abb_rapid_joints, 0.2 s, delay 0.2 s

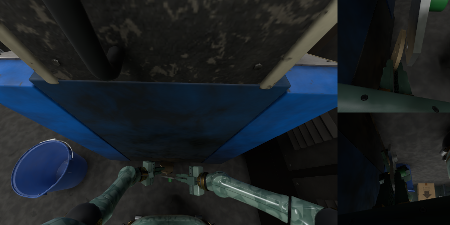R joints 33 35 -71 87 76 -15 -76, 362 -52 293, 15 73 -66, -98 1 -21, 6. L joints 31 -3 -9 32 95 -49 -152, 408 37 188, 22 -74 -64, -92 7 -39, 5. Torso joints 17. Base. Head 0 60. Camera 309 0 1018, 50 0 -87, 0 -100 0
T_ROB_R: MoveAbsJ [33.4,35.0,-70.6,86.5,75.7,-15.4,-76.1], vmax, fine, tool0;
T_ROB_R: g_MoveTo 5.9;
T_ROB_L: MoveAbsJ [31.1,-2.6,-9.1,31.9,95.2,-49.1,-152.4], vmax, fine, tool0;
T_ROB_L: g_MoveTo 4.9;
Set_torso [16.6];
Set_base [0.0,0.0,0.0];
Set_head [0.0,60.1];

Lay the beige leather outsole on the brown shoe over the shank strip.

T_ROB_R: MoveAbsJ [33.1,36.4,-70.7,88.2,76.1,-14.8,-76.5], vmax, fine, tool0;
T_ROB_R: g_MoveTo 0.0;
T_ROB_L: MoveAbsJ [30.9,-2.7,-8.7,32.1,95.6,-48.9,-153.7], vmax, fine, tool0;
T_ROB_L: g_MoveTo 0.0;
Set_base [0.1,-0.2,0.0];
Set_head [-0.1,60.1];
